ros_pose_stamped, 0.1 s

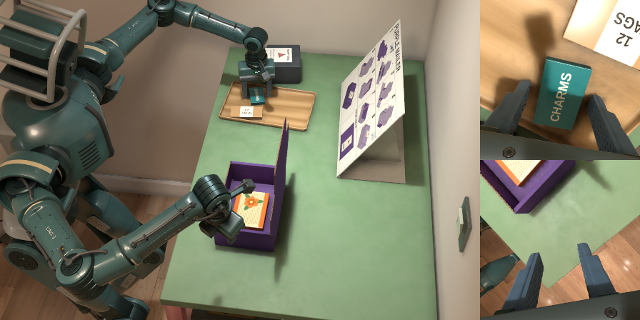R 500 -241 209, 2 27 -96, 85 -50 -13, 39. L 477 470 21, 0 0 -100, -97 -25 0, 64. Base. Camera 713 -1127 1391, -13 68 -72, 99 15 -3
right_pose: {position: {x: 0.4997, y: -0.2406, z: 0.2092}, orientation: {x: -0.864, y: -0.484, z: -0.075, w: 0.116}}
right_gripper: {position: 0.0393}
left_pose: {position: {x: 0.4768, y: 0.4697, z: 0.0209}, orientation: {x: -0.790, y: 0.614, z: 0.000, w: 0.001}}
left_gripper: {position: 0.0640}
base: {forward: 0.0000, left: 0.0000, turn_left: 0.000}

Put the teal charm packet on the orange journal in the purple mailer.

right_pose: {position: {x: 0.4998, y: -0.2407, z: 0.2088}, orientation: {x: -0.864, y: -0.484, z: -0.075, w: 0.116}}
left_pose: {position: {x: 0.4766, y: 0.4696, z: 0.0188}, orientation: {x: -0.790, y: 0.614, z: 0.000, w: 0.001}}
base: {forward: -0.0001, left: 0.0000, turn_left: 0.000}
